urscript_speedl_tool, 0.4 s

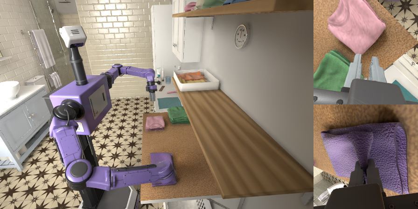R 14 743 602, -1 78 62, 1 62 -78, 10. L -54 595 1199, 6 97 -24, -55 23 81, 18. Base. Camera 1647, -2 47 88, 100 3 0

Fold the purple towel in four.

speedl(in_tool([0.000, 0.000, 0.000, 0.00, -0.01, -0.02]), a=5) # right
rq_move(158) # right
speedl(in_tool([0.000, 0.000, 0.000, 0.00, 0.00, 0.00]), a=5) # left
rq_move(207) # left
set_base([0.000, 0.000, 0.000])
